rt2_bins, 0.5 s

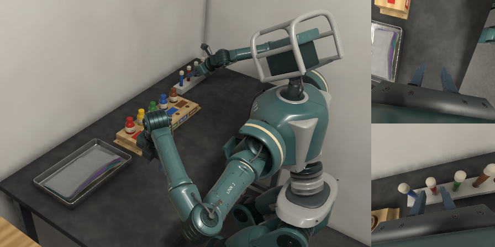R 611 -347 76, 76 -4 -65, -4 -100 1, 36. L 307 361 171, 17 -20 -96, -98 1 -18, 38. Base. Camera -274 1147 1031, 42 -69 -58, -84 -54 4

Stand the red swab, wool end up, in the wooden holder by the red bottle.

0 145 127 114 128 128 128 172 128 128 128 128 128 128 166 128 128 128
